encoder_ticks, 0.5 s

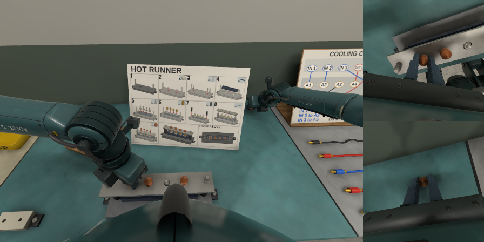R joints 80 44 -105 61 -104 34 29, 676 -364 18, 59 0 -81, 1 -100 0, 20. L joints 92 42 -97 139 -94 85 67, 277 123 120, 0 0 -100, -50 -86 0, 20. Torso joints 434. Base. Camera 110 -3 504, 70 -2 -71, -3 -100 0
2956,2544,852,2741,868,2432,2378,20,3097,2529,941,3631,984,3013,2806,20,434,0,0,2048

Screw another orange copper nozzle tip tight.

2958,2545,852,2743,868,2433,2379,0,3111,2528,930,3629,993,3004,2124,0,433,0,0,2048
